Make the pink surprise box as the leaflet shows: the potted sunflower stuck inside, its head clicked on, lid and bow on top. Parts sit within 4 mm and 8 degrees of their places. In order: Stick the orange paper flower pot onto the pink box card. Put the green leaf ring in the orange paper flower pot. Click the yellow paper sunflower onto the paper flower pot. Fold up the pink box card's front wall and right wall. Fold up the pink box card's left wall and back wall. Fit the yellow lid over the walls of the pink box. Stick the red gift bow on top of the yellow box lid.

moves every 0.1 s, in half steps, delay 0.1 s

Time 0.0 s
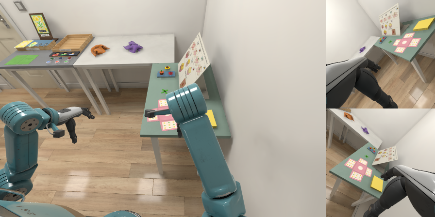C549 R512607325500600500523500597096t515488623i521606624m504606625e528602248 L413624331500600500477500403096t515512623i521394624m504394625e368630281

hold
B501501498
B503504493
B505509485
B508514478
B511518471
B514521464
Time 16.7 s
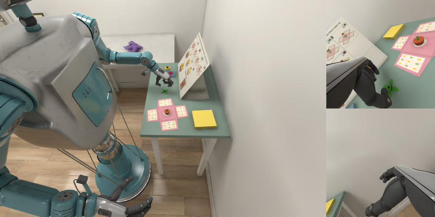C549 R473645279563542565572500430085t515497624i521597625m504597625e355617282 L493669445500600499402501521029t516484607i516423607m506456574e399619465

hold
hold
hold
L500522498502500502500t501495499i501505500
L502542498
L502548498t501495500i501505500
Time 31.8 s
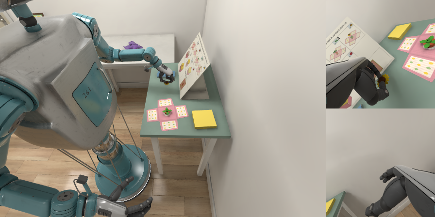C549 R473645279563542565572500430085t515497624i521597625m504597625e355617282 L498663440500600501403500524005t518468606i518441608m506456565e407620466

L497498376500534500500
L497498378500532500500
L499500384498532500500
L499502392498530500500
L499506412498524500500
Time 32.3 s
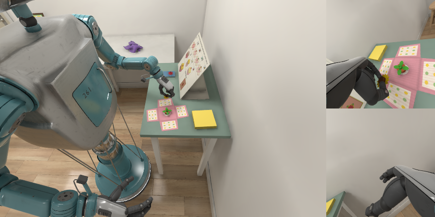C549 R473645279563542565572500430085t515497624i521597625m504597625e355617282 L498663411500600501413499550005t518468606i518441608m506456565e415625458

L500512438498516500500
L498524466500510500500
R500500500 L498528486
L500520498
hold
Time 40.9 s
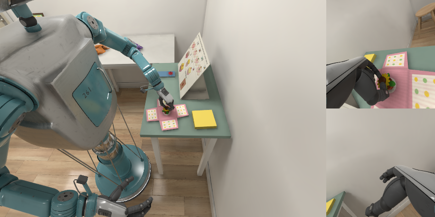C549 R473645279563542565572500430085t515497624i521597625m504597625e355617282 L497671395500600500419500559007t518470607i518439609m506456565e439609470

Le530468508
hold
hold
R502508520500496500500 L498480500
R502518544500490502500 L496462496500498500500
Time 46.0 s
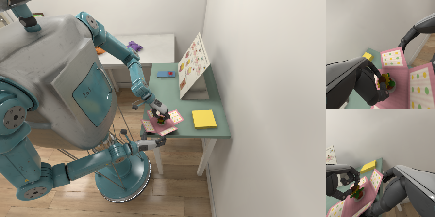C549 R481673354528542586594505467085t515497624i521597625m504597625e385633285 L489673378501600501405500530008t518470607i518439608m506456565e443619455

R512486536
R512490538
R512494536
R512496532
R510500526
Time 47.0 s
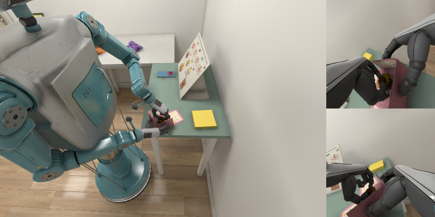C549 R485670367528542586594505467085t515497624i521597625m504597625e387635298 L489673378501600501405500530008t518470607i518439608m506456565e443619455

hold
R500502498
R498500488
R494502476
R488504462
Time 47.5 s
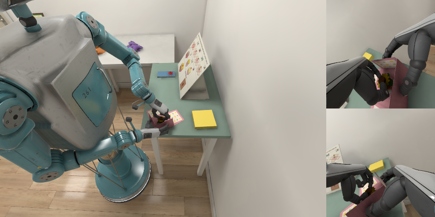C549 R485669367528542586594505467085t515497624i521597625m504597625e387635297 L489673378501600501405500530007t518470607i518439608m506456565e443619455

R486510454
R486516450
R486522450
R484524452
R484524452
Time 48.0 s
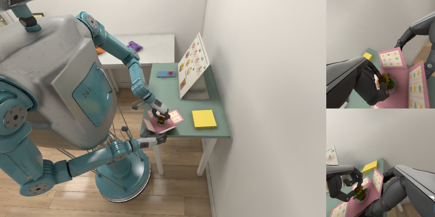C549 R481673355528542586594505467085t515497624i521597625m504597625e385633286 L489673378501600501405500530007t518470607i518439608m506456565e443619455

R484514448
R484506444 L500506500
R484500448 L500498500500508502500
R488498458 L500490500500520502500
R494498476 L500488500500538500500
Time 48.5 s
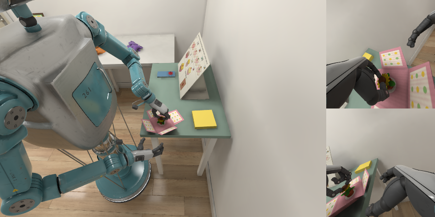C549 R476676340528542586594505467085t515497624i521597625m504597625e383629273 L489673378500600501405500532007t518470607i518439608m506456565e444618456

L500490500500554500500
L500494498500564500500
L500496498498570502500e542442528
L498496498498572502500
L500494500500572500500
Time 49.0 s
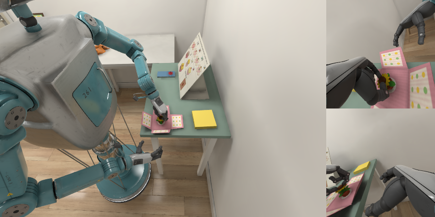C549 R476676337528542586594505467085t515497624i521597625m504597625e382627270 L489671377500600501433499574007t518470607i518439608m506456565e451608463

L500496500500572500500
L502496500500572502500
L502494500500570502500
L502494498500570502500
L500496498500572502500
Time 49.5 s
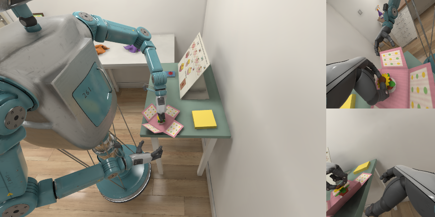C549 R476676337528542586594505467085t515497624i521597625m504597625e382627270 L489670377501600501493499600007t518470607i518439608m506456565e465593462

L498496498498574502500
L498496498498574500500
L496498498500574500500
L498500498500572500500
L498500500500572500500
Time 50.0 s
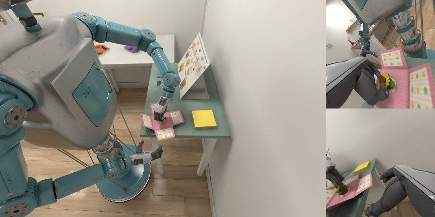C549 R476676337528542586594505467085t515497624i521597625m504597625e382627270 L488669377500600500557500582007t518470607i518439608m506456565e472593451

L498500500500572500500e528496436
L500500500502572500500
L500500500502572500500
L498500500500572500500
L498502500500570500500
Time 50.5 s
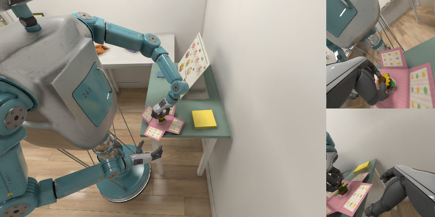C549 R476676337528542586594505467085t515497624i521597625m504597625e382627270 L488669377500600500596500528007t518470607i518439608m506456565e478592434

L500502502500568500500e512490448
L502498504492556500500
L502494508484542502500
L504494516474522506500
L506494520468508510500
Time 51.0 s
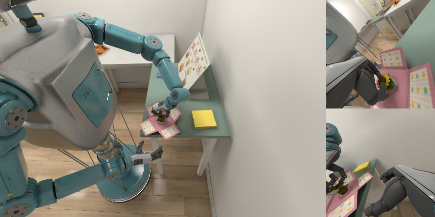C549 R476676337528542586594505467085t515497624i521597625m504597625e382628270 L488668378498600494596500473007t518470607i518439608m506456565e481591425

L504494518470502510500
L502496512478500506500
L502498504488498504500
hold
L500500500
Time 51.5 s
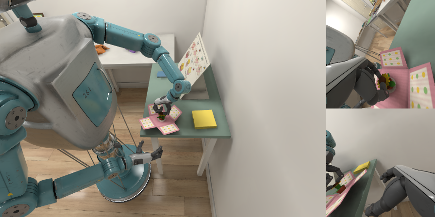C549 R476676337528542586594505467085t515497624i521597625m504597625e382628270 L489667381491596472595500470007t518470607i518439608m506456565e479592435

hold
R500500502
R504500514
R508502526
R512502540
R516500548
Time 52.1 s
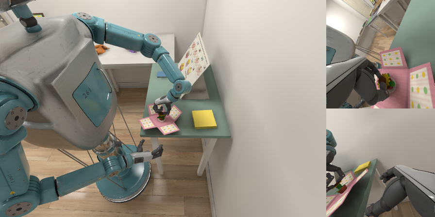C549 R477676340528542586594505467085t515497624i521597625m504597625e383629273 L489667381491596472595500470007t518470607i518439608m506456565e479592435

R514500546
R510500536 L500502498502500498500
R506498520 L498510492514500496500
L496518486524500492500
L496520482528500490500
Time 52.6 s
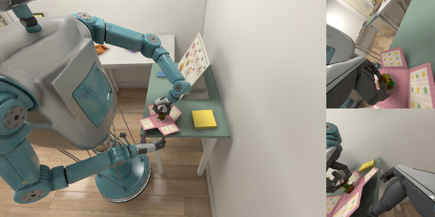C549 R480676351528542586594505467085t515497624i521597625m504597625e385632282 L489668380493597478595500470007t518470607i518439608m506456565e479593430

L496518484528500492500e506498448
L496518488524500494500e504498452
R500500502 L496518492518500494500e500504460
R502496506 L498514496510500496500
R504492510
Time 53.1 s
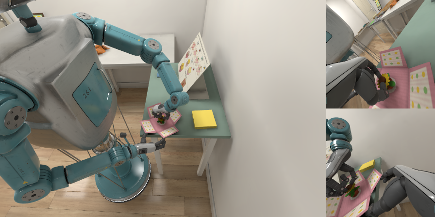C549 R480676350528542586594505467085t515497624i521597625m504597625e385632283 L488673377500600500595500470007t518470607i518439608m506456565e480593420

R506486516
R508480522
R510478530
R510482534
R512486536
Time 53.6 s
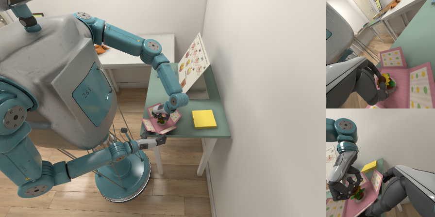C549 R481672355528542586594505467085t515497624i521597625m504597625e385633287 L488673377500600500595500470008t518470607i518439608m506456565e480593420

R512490536
R512494534
R512496532
R508500528
R506502522
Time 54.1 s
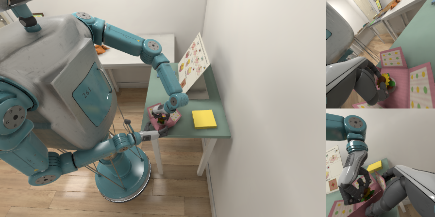C549 R484669365528542586594505467085t515497624i521597625m504597625e386634296 L488673377500600500595500470008t518470607i518439608m506456565e480593420

R504502512
hold
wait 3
R500500498
R496500488
R492500476
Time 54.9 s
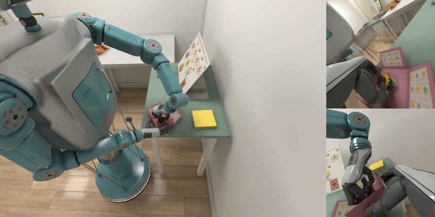C549 R485670367528542586594505467085t515497624i521597625m504597625e387634299 L488673377500600500595500470008t518470607i518439608m506456565e480593420

R490504462
R488510454
R486518450
R484522450
R484524452
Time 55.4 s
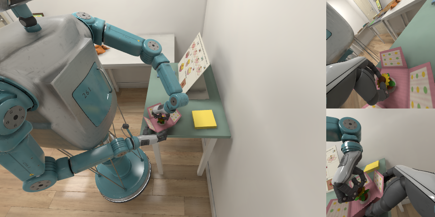C549 R482672357528542586594505467085t515497624i521597625m504597625e385633289 L488673377500600500595500470008t518470607i518439608m506456565e480593420

R486522452
R484514448
R484506446
R488500460 L498502500
R494498478 L498496500
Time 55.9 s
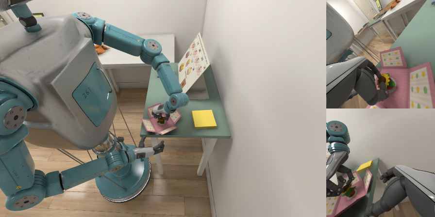C549 R477676343528542586594505467085t515497624i521597625m504597625e383630276 L488673377500600500595500470008t518470607i518439608m506456565e480593420

R498498492 L500492500
L500488500
L500492500
hold
hold
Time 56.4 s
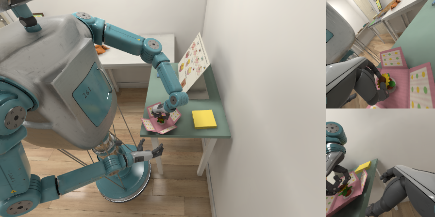C549 R477676340528542586594505467085t515497624i521597625m504597625e383629273 L488671377500600500595500470007t518470607i518439608m506456565e480592421

hold
L500504500
L500510500
L500510500
L500506500
hold
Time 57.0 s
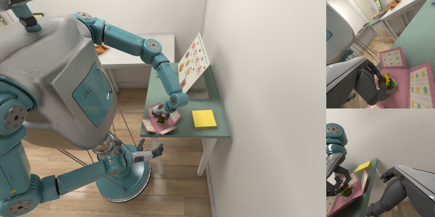C549 R477676340528542586594505467085t515497624i521597625m504597625e383629273 L488673377500600500595500470007t518470607i518439608m506456565e480593420

L500502500
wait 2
L500500500t500499499i501503498
Lt499500500i500501500
Lt500501500i500499500
L500496500t500502500i500498500
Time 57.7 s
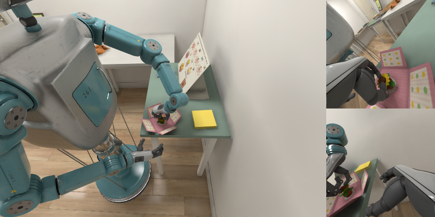C549 R477676340528542586594505467085t515497624i521597625m504597625e383629273 L488673377500600500595500470008t518470607i518439609m506456565e480593420

L500478500t500503501i500497500
L500458500t500503500i500497500
L500442500t499508499i499491499m500501503
L502436500500496500500t499506499m500500506
L510438500500486500500m500500506e512466522
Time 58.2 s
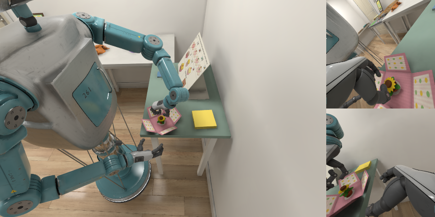C549 R477676340528542586594505467085t515497624i521597625m504597625e383629273 L488663377500600500596500470018t517477607i517431608m506456567e481589423

L516444500500474502500m500500505e510468520
L524466500500460502500m500500504
L532490502500448500500
L538504502500440500500
L540508502500438500500
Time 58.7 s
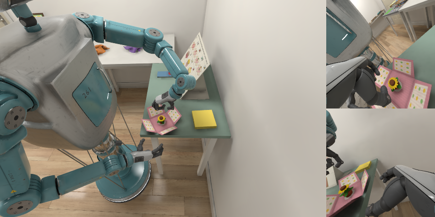C549 R477676340528542586594505467085t515497624i521597625m504597625e383629273 L494653377500600500600500505022t517479607i517428608m506456574e483584429

L538508502500436500500
L540508502500436500500e494502528
L540508502500436500500
L540508502500438498500
L538508502500438498500
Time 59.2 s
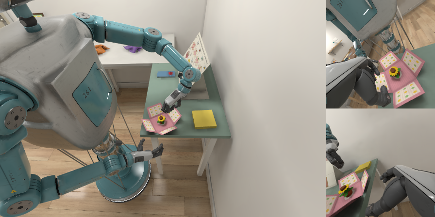C549 R477676340528542586594505467085t515497624i521597625m504597625e383629273 L505655378500600500580500561022t517479607i517428608m506456574e481585436

L538508502500436500500
L540508502500436500500
L540508502500438498500e490498530
L540508502498438498500e490494530
L538506502498436500500
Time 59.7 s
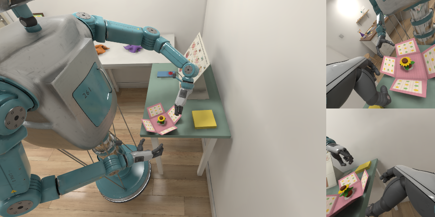C549 R477676340528542586594505467085t515497624i521597625m504597625e383629273 L516658378500600501532499595022t517479607i517428608m506456574e478587444

L538506502500436500500
L538506500500436500500
L540506502500436498500
L540506502500436498500e504478508
L538506502500436500500e510472500
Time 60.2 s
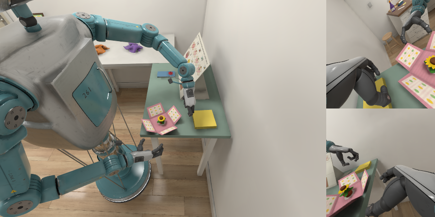C549 R477676340528542586594505467085t515497624i521597625m504597625e383629273 L526660379500600501473499596022t517479607i517428608m506456574e476585450

L538504500498436500500
L538504500500436500500
L538504500500436500500
L540506502500436500500
L542506502500434498500
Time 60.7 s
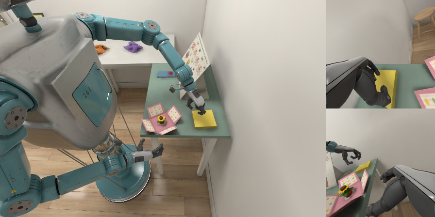C549 R477676340528542586594505467085t515497624i521597625m504597625e383629273 L538661379499600501420499560022t517479607i517428608m506456574e479583446

L542504502500434498500
L540504502500436498500
L536506502500442500500
L530506502500450500500e508510454
L522504502500462500500
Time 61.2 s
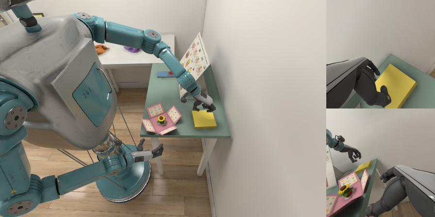C549 R477676340528542586594505467085t515497624i521597625m504597625e383629273 L547662380499600500401499514022t517479607i517428608m506456574e479588438

L516500500500474498500
hold
hold
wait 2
Lt500504505i499493504m499499505
Lt501518513i499474507m498490521
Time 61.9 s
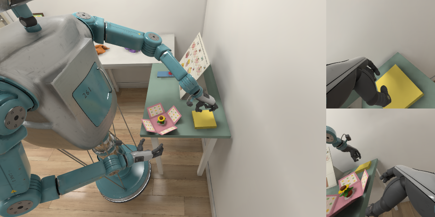C549 R477676340528542586594505467085t515497624i521597625m504597625e383629273 L550663380500600500400500498022t517479607i517428608m506456574e480589432

Lt500536512i502456504m497456540
Lt498549498i504457497m498423530
Lt496540488i505471492m497426510
L502500500500498500500t497523486i503484493m502454493
Lt500508492m501482493
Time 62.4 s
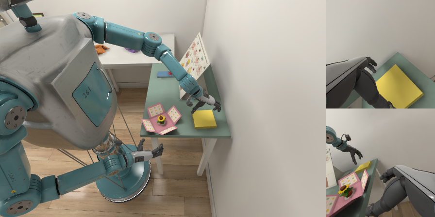C549 R477676340528542586594505467085t515497624i521597625m504597625e383629273 L550663380500600500400500498096t515528615i519378610m503387615e480589432

Lt501502497
L498504500t501497502i500502502m501501502
L498518500t500496504i500505504m501505504
L500534500t500496504i500505504m500505504
L500542500500502500500t500498502i501500500m499500500
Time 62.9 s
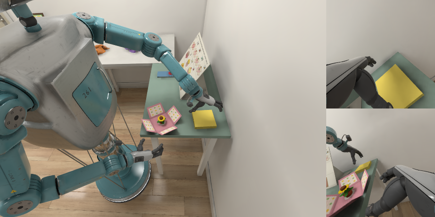C549 R477676340528542586594505467085t515497624i521597625m504597625e383629273 L550664380500600500400500497096t515534609i521373609m504372610e480590431

L500544500t500495503i500503502m500502501
L500542500t501500500i500501501m500501501
L500538500t500497501i500502501
L500530500t500489506i500507504m500505502
L500522500t500500501i500500501m500501500
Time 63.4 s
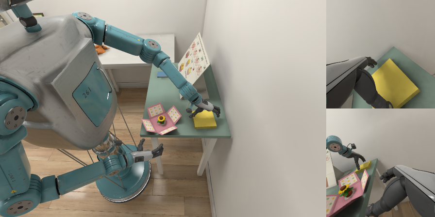C549 R477676340528542586594505467085t515497624i521597625m504597625e383629273 L550675380500600500400500498096t515530611i521376611m504375613e478596426

L500512498t500495503i500504502m500503501
Lt500506497i500497499m500498500
hold
hold
L500500502t500501500i500502502m500502502
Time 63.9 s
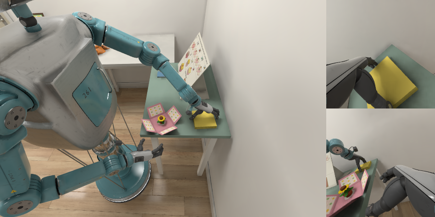C549 R477676340528542586594505467085t515497624i521597625m504597625e383629273 L550678380500600500400500498096t515528613i521377613m504377614e477598424

Lt500496503i500505504m500505504
Li500506504
Lt500496502i500506504m500505503
Li500506504m500505504
Lt500498501i500505503m500505503
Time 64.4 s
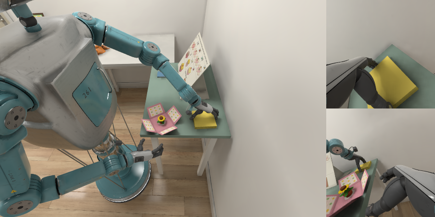C549 R477676340528542586594505467085t515497624i521597625m504597625e383629273 L550678380500600500400500498096t515525616i521383618m504382618e477598425

Lt500498501i500505503m500505503
Lt500497502i500505503m500505503
Li501500500m500504503
Lt500501499i500499499m500504503
Lm500505502
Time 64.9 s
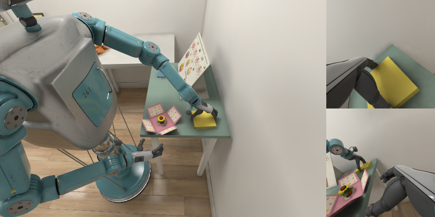C549 R477676340528542586594505467085t515497624i521597625m504597625e383629273 L550678380500600500400500498096t515523617i521388621m504389623e477598425

Lt500499500i500502501m500501500
Lt500493503i500505502m500501499
hold
Lm500502500
Lt500497501m500503501
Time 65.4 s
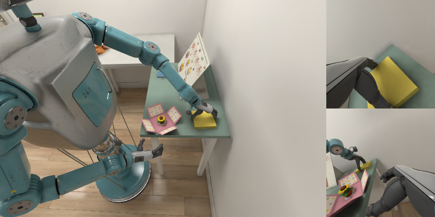C549 R477676340528542586594505467085t515497624i521597625m504597625e383629273 L550678380500600500400500498096t515521618i521388621m504390623e477598425

hold
hold
L502480500
L500458500e512474524
L498444502
L494440504498498502500
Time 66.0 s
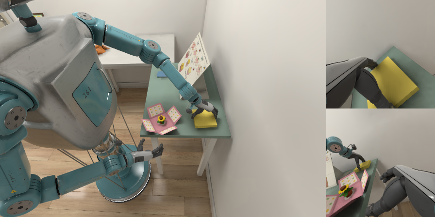C549 R477676340528542586594505467085t515497624i521597625m504597625e383629273 L550674380500600500400500498096t516520618i521388621m504390623e478595427

L482440506496496504500t498498501i500504502
L466446512494492504500
L442458522490486506500
L420472532484480510500e478488580
L402484541480476512500e467494586
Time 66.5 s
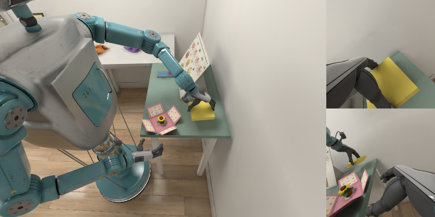C549 R477676340528542586594505467085t515497624i521597625m504597625e383629273 L542659383498600495400497492096t515520618i521388621m504390623e478589441

L392490545480474514500e457500586
L388492545480474514500e448504582
L388494543478474514500t501498500e444502578
L394496541478476514500e442498572
L404496539482478514500e444496562
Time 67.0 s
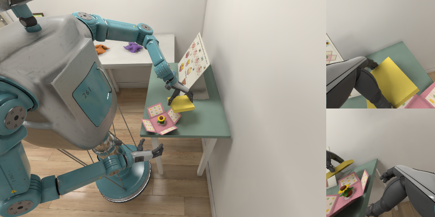C549 R477676340528542586594505467085t515497624i521597625m504597625e383629273 L514655393491596475406484470096t515520618i521388621m504390623e466588464

L422502530486482512500e452496546
L444512520490486508500e464500530
L470524512494492504500e480506514
L488530506
L498520500
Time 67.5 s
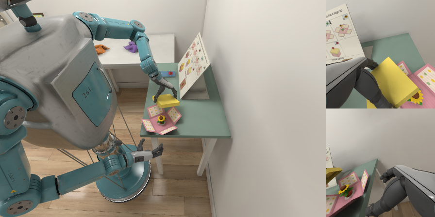C549 R477676340528542586594505467085t515497624i521597625m504597625e383629273 L495657400489592462413472459096t516520618i521389621m504390624e455588475

L500508498500500502500
L500502500
Lt499498501
R500500502 L500502500
R504500514 L504512502494502496500
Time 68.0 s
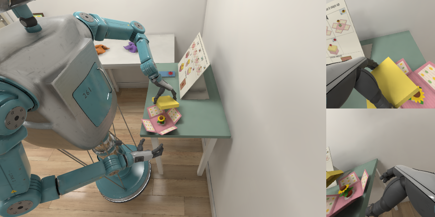C549 R477676340528542586594505467085t515497624i521597625m504597625e383629273 L495660400488592462413471459096t515521618i521389621m504390624e454589474

R506502528500502500500 L506524506490502494500
R508500540 L504528506
R510498544500502500500 L500524502498500498500
R512496538500502500500 L498516492
R510492530 L496506484
